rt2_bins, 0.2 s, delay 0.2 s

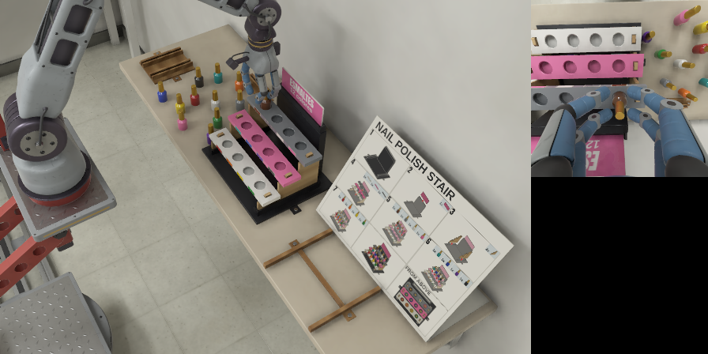R 794 -106 198, 0 0 -100, 2 100 0, 23, tips 18 -20 147, 18 19 147, -18 19 146, -18 -19 146. Base. Camera 186 -1072 1215, 35 54 -77, 84 -54 1

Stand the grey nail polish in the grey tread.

0 128 128 131 128 128 128 187 128 128 128 128 128 128 128 128 128 128 128 128 128 128 128
